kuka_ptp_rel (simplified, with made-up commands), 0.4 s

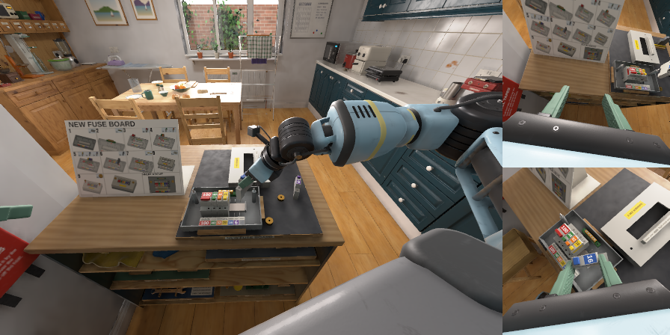R joints 125 50 -108 119 -103 49 33, 508 -141 178, 43 39 -82, 67 -74 0, 44. L joints 115 81 -74 130 -93 69 27, 453 307 300, 61 -28 -74, -42 -91 0, 62. Torso joints 465. Base. Head -20 40. Camera 156 -29 532, 72 -26 -64, -33 -94 0

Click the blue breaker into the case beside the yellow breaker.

R: PTP_REL {A1 -8.69, A2 -3.24, A3 9.04, A4 -12.23, A5 22.39, A6 2.21, A7 -44.19}
R: GRIP(34.3)
L: PTP_REL {A1 0.09, A2 -0.05, A3 0.07, A4 -0.05, A5 0.05, A6 0.08, A7 0.00}
